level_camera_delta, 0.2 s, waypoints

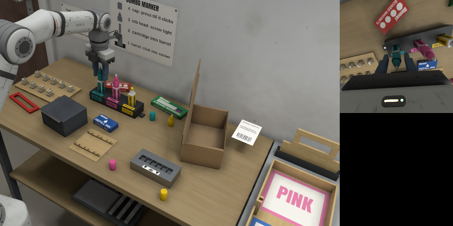R -210 705 1085, -1 100 -2, 79 -1 -61, 40. Base. Camera 819, 6 63 78, 100 -9 0

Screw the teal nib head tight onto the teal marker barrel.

R500500499500500500476 B500500500
